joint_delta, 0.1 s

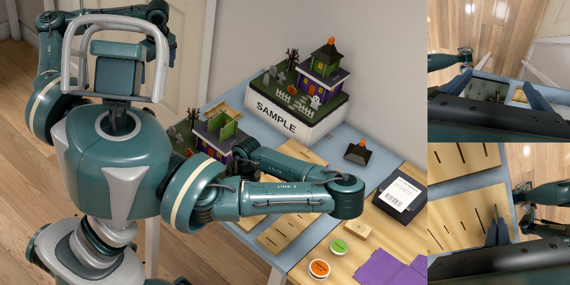R joints 108 59 -123 142 -97 72 1, 278 -203 32, 0 1 -100, -99 15 0, 2. L joints 93 50 -79 104 95 -102 136, 449 229 162, 0 0 -100, 99 -14 0, 110. Torso joints 328. Base. Camera -681 -666 1320, 61 36 -71, 58 -81 9

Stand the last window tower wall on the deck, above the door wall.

R501500501501502501500498 B500500500
